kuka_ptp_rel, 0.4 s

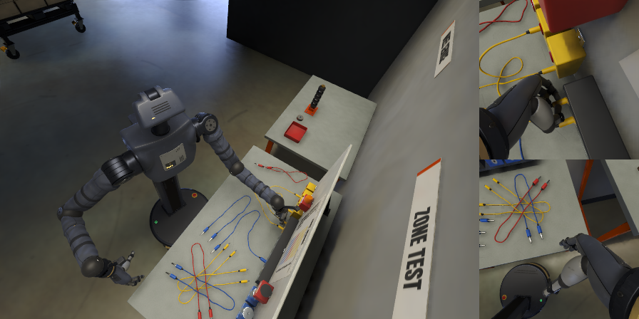R joints -24 49 29 116 74 -85 35, 345 -385 138, -28 58 -77, 85 -23 -48, 96, tips 15 -12 123, 21 106 124, 4 106 125, -13 107 122, -28 104 102. L joints 34 13 -5 69 -2 -87 118, 655 343 53, 51 -29 -81, 25 -85 46, 1, tips 14 -35 105, 18 -57 108, 7 -45 63, -10 -43 56, -22 -42 51. Torso joints 814. Base. Camera 712 -247 1311, -36 45 -82, 67 74 11

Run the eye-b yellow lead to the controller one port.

R: PTP_REL {A1 -0.41, A2 -0.20, A3 0.50, A4 0.27, A5 0.06, A6 -0.06, A7 -0.14}
L: PTP_REL {A1 -1.90, A2 0.26, A3 0.38, A4 3.05, A5 0.11, A6 -1.08, A7 0.00}
L: GRIP(0.0)
SET_base({forward 0.3, left 0.0, turn_left -0.06})
